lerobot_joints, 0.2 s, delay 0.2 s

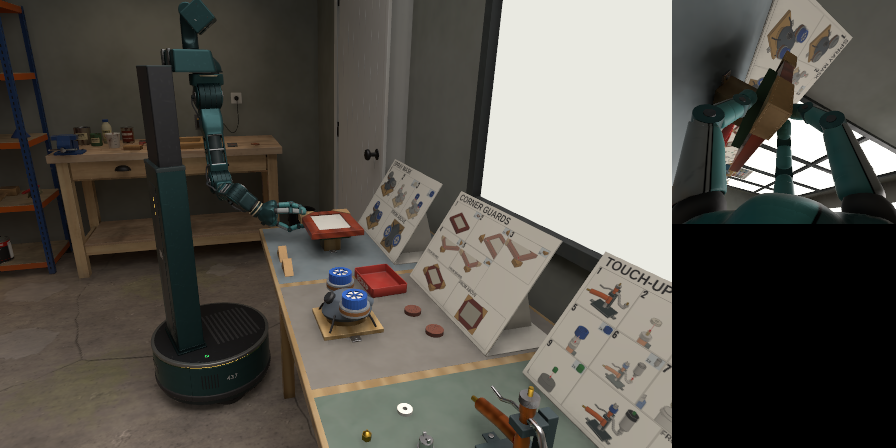R joints 95 9 92 44 -79 -66, 252 -460 104, 87 -49 -2, 2 -1 100, 31, tips 0 -46 157, 11 6 152, -11 6 152. Torso joints 665. Base. Camera -483 -1852 609, 51 80 -33, 85 -53 0
{"j1.pos": 94.7, "j2.pos": 8.6, "j3.pos": 91.7, "j4.pos": 44.3, "j5.pos": -79.1, "j6.pos": -65.9, "grip.pos": 21, "thumb_x.pos": 0.0, "thumb_y.pos": -45.5, "thumb_z.pos": 156.8, "index_x.pos": 10.7, "index_y.pos": 6.2, "index_z.pos": 152.4, "middle_x.pos": -11.1, "middle_y.pos": 6.4, "middle_z.pos": 152.0, "t1.pos": 664.9, "forward.pos": 0.0, "left.pos": 0.0, "turn_left.pos": 0.0}

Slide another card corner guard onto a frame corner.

{"j1.pos": 94.7, "j2.pos": 8.6, "j3.pos": 91.7, "j4.pos": 44.3, "j5.pos": -79.1, "j6.pos": -65.9, "grip.pos": 25, "thumb_x.pos": 0.0, "thumb_y.pos": -57.3, "thumb_z.pos": 155.9, "index_x.pos": 10.3, "index_y.pos": 6.0, "index_z.pos": 152.9, "middle_x.pos": -9.8, "middle_y.pos": 5.2, "middle_z.pos": 151.9, "t1.pos": 664.9, "forward.pos": 0.0, "left.pos": 0.0, "turn_left.pos": 0.0}
